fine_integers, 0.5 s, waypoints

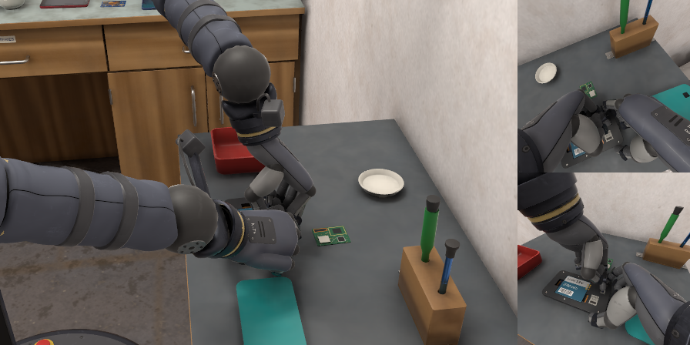R 461 -163 894, -13 53 -84, 97 25 1, 44, tips 17 6 124, 15 84 126, 6 45 63, -10 43 56, -22 42 51. L 472 -153 907, -29 -40 -87, -88 -23 40, 0, tips 21 -44 80, 18 -48 125, 6 -43 74, -10 -40 67, -22 -39 60. Base. Camera 509 -868 1489, -6 83 -56, 100 7 -1
46060,-16305,89389,-16215,-20973,-4882,4357,1655,574,12435,1549,8407,12568,618,4454,6261,-978,4288,5569,-2167,4150,5080,47172,-15260,90709,21306,-15356,-114,0,2092,-4434,8035,1762,-4791,12461,605,-4336,7432,-1008,-3985,6659,-2231,-3868,5992,0,0,0

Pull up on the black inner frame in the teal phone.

46053,-16252,89259,-16215,-20993,-4917,2849,1567,1773,12423,1613,7402,12539,618,4456,6252,-990,4315,5551,-2103,4061,5143,47151,-15347,89920,21301,-15356,-114,0,2097,-4401,7983,1723,-4765,12435,602,-4318,7481,-1006,-3985,6650,-2205,-3891,6005,22,-7,-2
